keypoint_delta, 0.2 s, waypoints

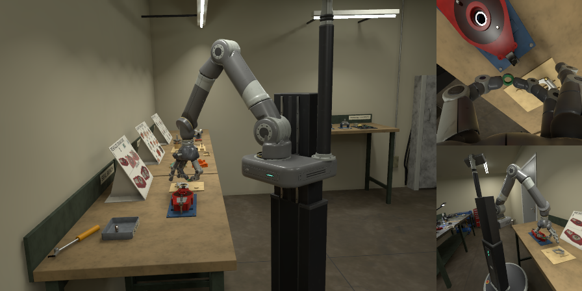R -157 459 1650, 0 100 0, -78 0 63, 18, tips 0 -24 158, 30 100 174, 0 17 160, -30 105 172. Base. Camera 1419, -1 17 98, 100 3 0

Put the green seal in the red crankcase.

R490495454491500513507500486t500502499i500501500m500495498r500497502 B500500500
